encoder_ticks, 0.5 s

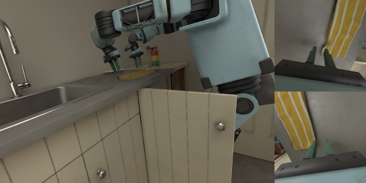R joints 113 18 -108 67 114 -81 -44, 550 -108 960, -21 10 -97, 98 -1 -21, 25. L joints 104 25 -90 70 101 -89 -45, 551 146 962, -21 -14 -97, -98 0 21, 26. Torso joints 468. Base. Camera -97 839 1064, 57 -78 -26, -82 -56 -12
3339,2252,820,2806,3347,1122,1543,25,3233,2338,1019,2840,3202,1032,1530,26,468,0,0,2048

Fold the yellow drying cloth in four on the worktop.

3353,2240,822,2828,3336,1136,1451,36,3240,2407,1023,3029,3165,1102,1762,36,468,0,0,2048
